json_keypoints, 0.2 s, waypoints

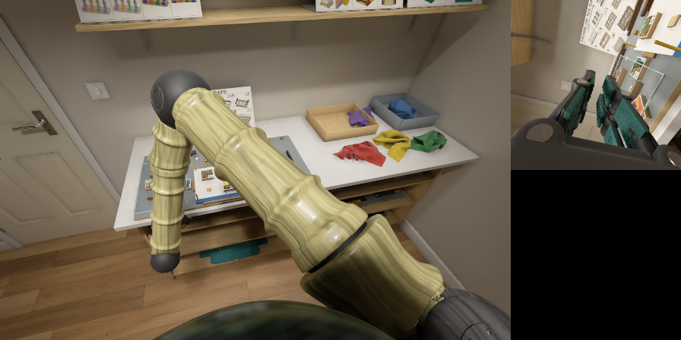R 734 48 993, 98 -19 0, 0 0 -100, 15. Base. Head -24 44. Camera 125 -32 1651, 66 -29 -70, -41 -91 0
{"arm": {"points": [616.2, 71.6, 993.3, 733.9, 48.4, 1010.8, 733.9, 48.3, 976.2]}, "base": [0.0, 0.0, 0.000], "head": [-0.418, 0.771]}

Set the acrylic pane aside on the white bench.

{"arm": {"points": [628.9, 126.9, 990.8, 746.8, 104.9, 1008.4, 746.9, 104.8, 973.8]}, "head": [-0.416, 0.771]}
